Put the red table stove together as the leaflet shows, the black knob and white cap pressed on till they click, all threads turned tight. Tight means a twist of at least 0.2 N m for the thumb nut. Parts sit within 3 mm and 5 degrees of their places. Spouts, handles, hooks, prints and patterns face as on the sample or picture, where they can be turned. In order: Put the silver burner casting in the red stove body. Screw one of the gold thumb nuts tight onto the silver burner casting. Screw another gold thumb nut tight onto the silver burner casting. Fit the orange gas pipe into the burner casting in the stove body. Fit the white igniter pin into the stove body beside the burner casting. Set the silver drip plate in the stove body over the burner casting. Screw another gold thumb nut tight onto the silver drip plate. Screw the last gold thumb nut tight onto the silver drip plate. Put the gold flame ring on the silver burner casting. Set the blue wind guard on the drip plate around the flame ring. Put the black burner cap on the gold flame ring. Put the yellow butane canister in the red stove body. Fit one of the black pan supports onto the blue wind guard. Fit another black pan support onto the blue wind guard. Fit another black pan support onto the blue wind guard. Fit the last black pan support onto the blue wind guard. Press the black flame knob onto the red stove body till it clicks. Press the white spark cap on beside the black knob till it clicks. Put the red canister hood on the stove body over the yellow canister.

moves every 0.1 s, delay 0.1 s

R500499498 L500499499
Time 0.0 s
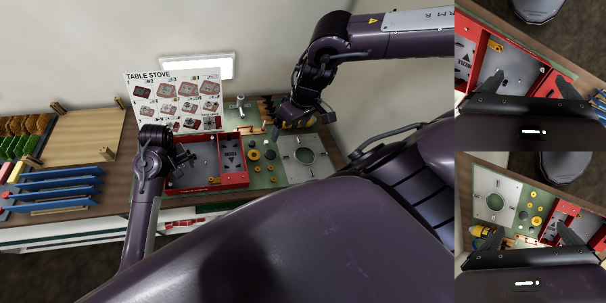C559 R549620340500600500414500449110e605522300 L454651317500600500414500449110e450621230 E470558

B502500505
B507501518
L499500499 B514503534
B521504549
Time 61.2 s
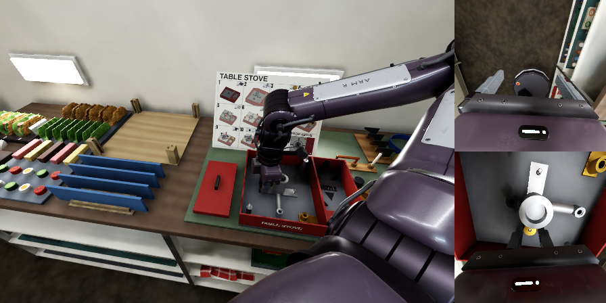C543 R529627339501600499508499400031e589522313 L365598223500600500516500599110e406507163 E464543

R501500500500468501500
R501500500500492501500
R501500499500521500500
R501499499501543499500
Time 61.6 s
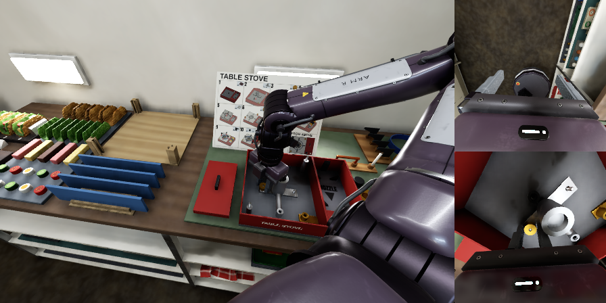C543 R529627339500600499561499421024e588520313 L365598223500600500516500599110e406507163 E464543

R501499499501553500500
R501499499500555500496
R501499499500555500500e503508502
R501499499500555500500
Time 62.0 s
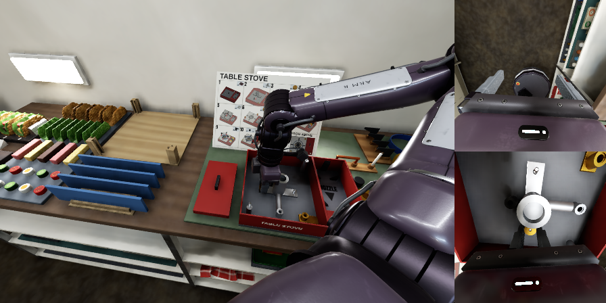C543 R529627339500600499492500400024e590525314 L365598223500600500516500599110e406507163 E464543

R501499499500555499500
R501499499500551499510
R501499499500530500507
hold
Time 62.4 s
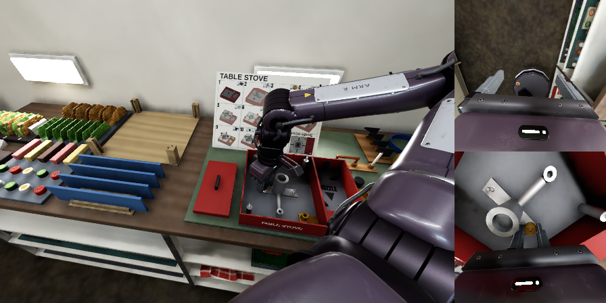C543 R529627339501600499422500438024e592529314 L365598223500600500516500599110e406507163 E464543

hold
hold
hold
hold
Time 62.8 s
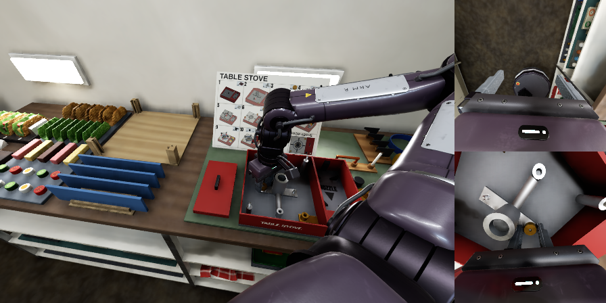C543 R529626339500600499417500444031e592529314 L365598223500600500516500599110e406507163 E464543

hold
R501499499500477500500
R500499499500455500500
R500500499500447500500
R501500499500446501500
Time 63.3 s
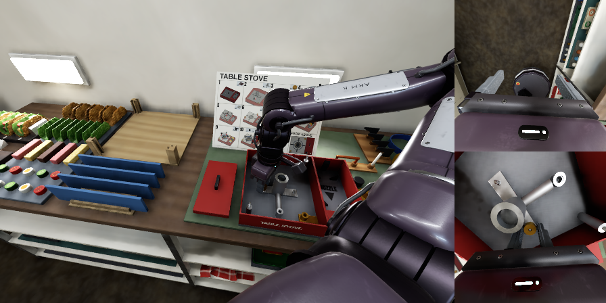C543 R529626339501600499449500414031e591527314 L365598223500600500516500599110e406507163 E464543

R501499499500446501500
R501499499500446501500e492486498
R501499499500447500500
R501499500500450500489
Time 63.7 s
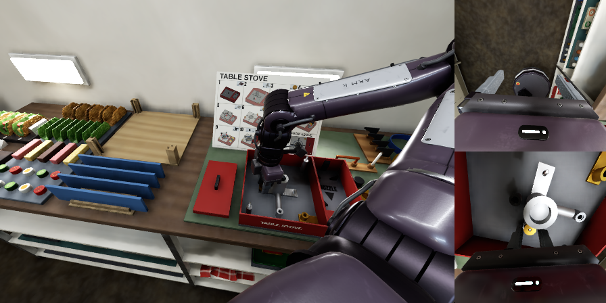C543 R529627339501600499528499404031e589522314 L365598223500600500516500599110e406507163 E464543

R501500499500468500500
R501500499500492500500
R501499499500521500500
R501499500500544500500
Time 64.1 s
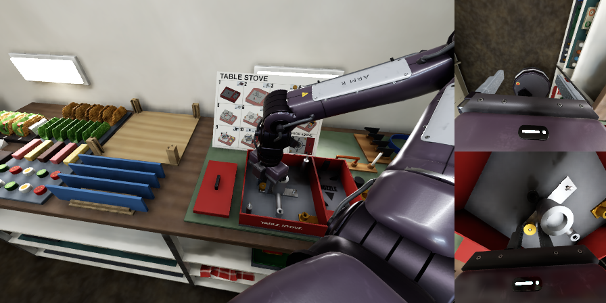C543 R529626339501600499557499418025e587519313 L365598223500600500516500599110e406507163 E464543

R501499499500553500500
R501499499500555500500
R501499499500554500500
R501499499500554499500
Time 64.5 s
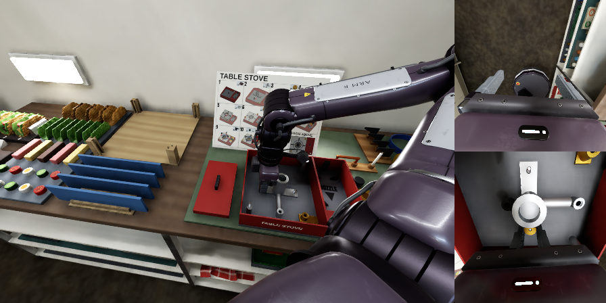C543 R529626339500600499481499402024e590525314 L365598223500600500516500599110e406507163 E464543

R501499499500555499500e501506503
R501499499501551499510
R501499498501531500508
R501499498500506500500
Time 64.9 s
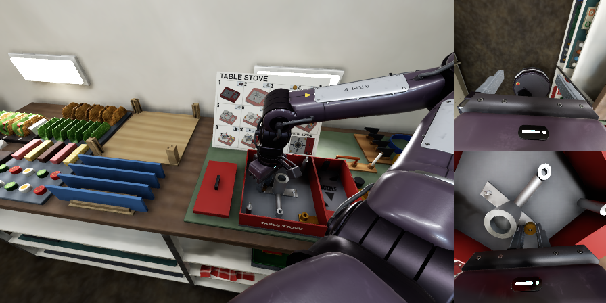C543 R529627339501600500419500442024e592529314 L365598223500600500516500599110e406507163 E464543

R501499498499478500500
R501499498499456500500
R501499499500447500500
R501499500500446501500
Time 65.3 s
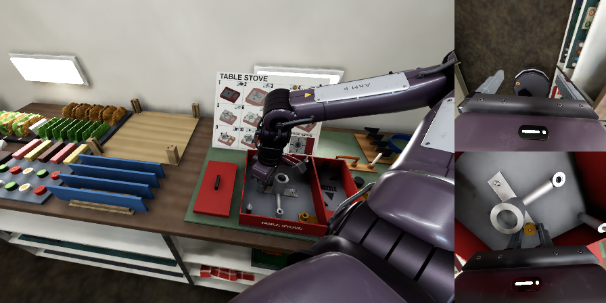C543 R529627339501600499440499420032e592528314 L365598223500600500516500599110e406507163 E464543

R501500500500446501500
R500500500500446500500e491485500
R501499499500446500500
R501499499500450501489
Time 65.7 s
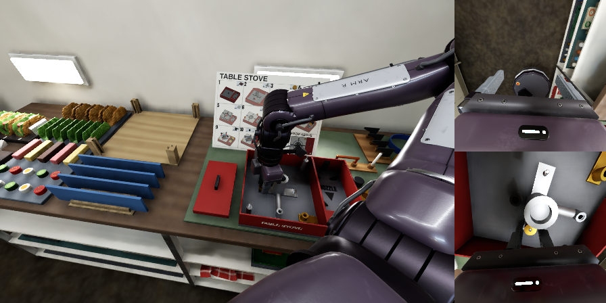C543 R529627339501600499528499404032e589523314 L365598223500600500516500599110e406507163 E464543

R500499499500468501500
R501500499500492500500
R501500499500521500500
R501499500500544500500
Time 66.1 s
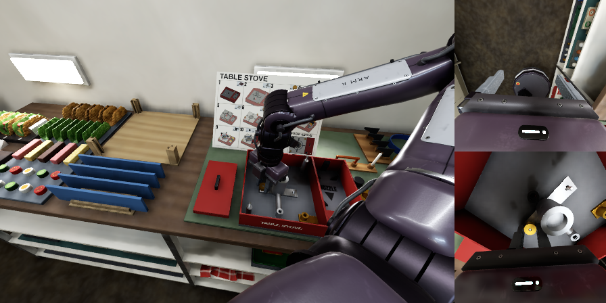C543 R529627339501600499557499418024e588520313 L365598223500600500516500599110e406507163 E464543

R501499499500553499500e503508503
R501499499500555499496
R501499499500555499500
R501499499500555500500
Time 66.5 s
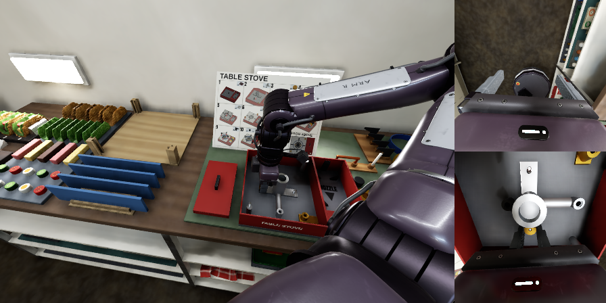C543 R529627339501600499481499402024e590524314 L365598223500600500516500599110e406507163 E464543

R501499499501555500500
R501499499501551499510
R501499498500531499507
R501499498500505500500
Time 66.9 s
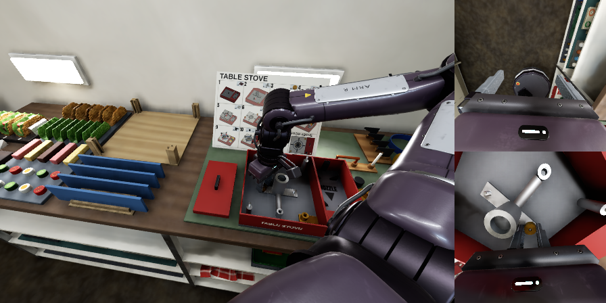C543 R529627339501600499418500442024e592529315 L365598223500600500516500599110e406507163 E464543

R501499498500477500500
R501499499500456501500e494488499
R501500499499448501500
R500499500500446500500
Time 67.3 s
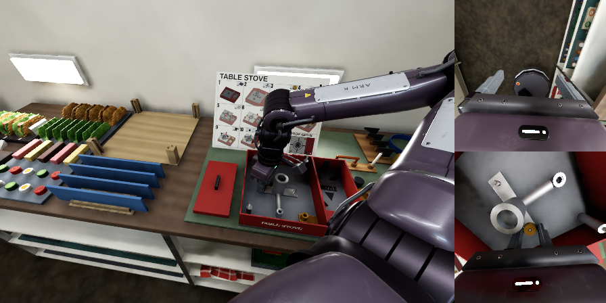C543 R529627339500600499449499414031e592528314 L365598223500600500516500599110e406507163 E464543

R500499500500446500500
R501499499500446501500
R501500499500447501500
R501500499500450500489
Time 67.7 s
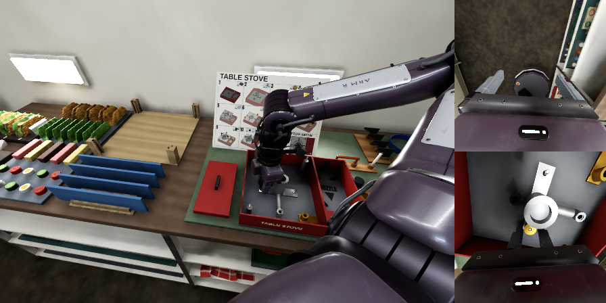C543 R529627339501600499519499402031e589523314 L365598223500600500516500599110e406507163 E464543

R501499500500468500500
R501499500500492500500
R501499500500521500500
R501500499500543500500
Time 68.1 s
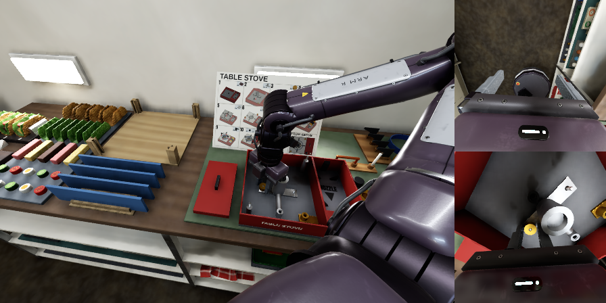C543 R529627339501600499557499418024e588520313 L365598223500600500516500599110e406507163 E464543

R501500499501553500500e504509502
R501500499501555500500
R501500499500555500500
R501500499500555500500
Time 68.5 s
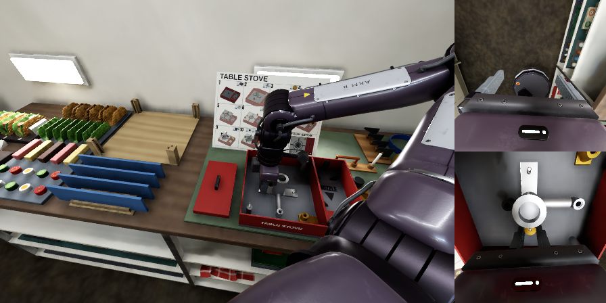C543 R529627339501600500492500400024e590524314 L365598223500600500516500599110e406507163 E464543

R501499499500555500500
R501499499500551499510
R501499499500530499508
hold
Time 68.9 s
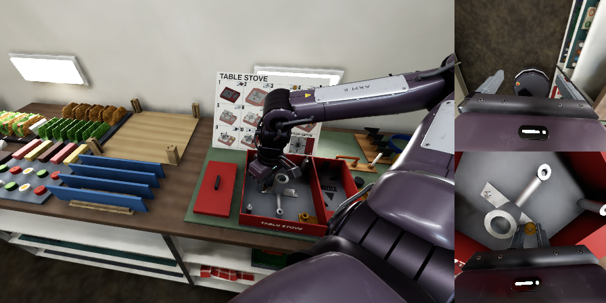C543 R529627339501600499419500442024e592529314 L365598223500600500516500599110e406507163 E464543

hold
hold
R500500499
hold
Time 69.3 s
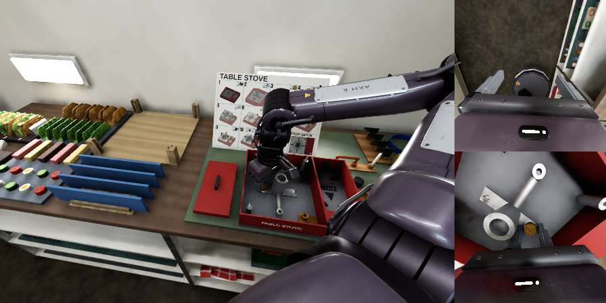C543 R529627339501600499417500444032e592530315 L365598223500600500516500599110e406507163 E464543

hold
hold
R501499499500477501500
R501499499500455501500
R501499499500447500500
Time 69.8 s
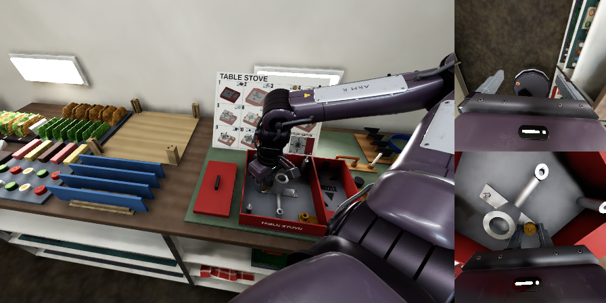C543 R529627339501600499426500433032e592529315 L365598223500600500516500599110e406507163 E464543

R501500499500446500500
R501500499500446501500e494486497
R501499500500446501500
R501499500500446500500
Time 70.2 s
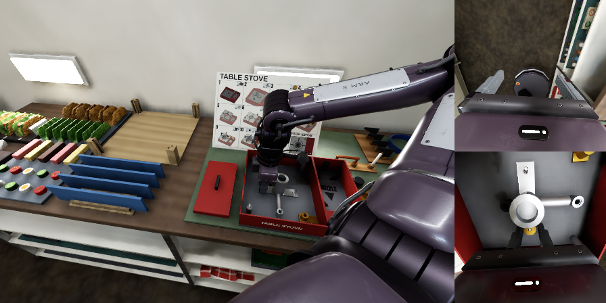C543 R529627339500600499498499400032e590524314 L365598223500600500516500599110e406507163 E464543

R501499499500450500489
R501499499500469500500
R500499500500492500500
R501500499500520500500
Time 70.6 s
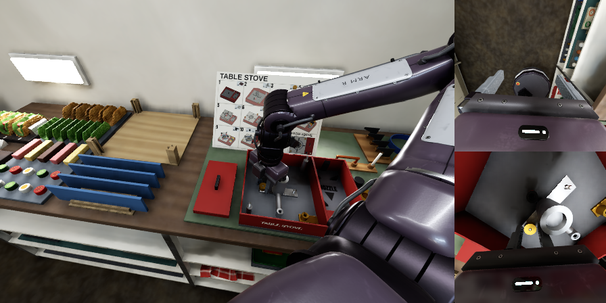C543 R529626339501600500561499421032e587519313 L365598223500600500516500599110e406507163 E464543

R501500499500543500500
R501500499500553500500
R501500499500555500500
R501500499500555500496
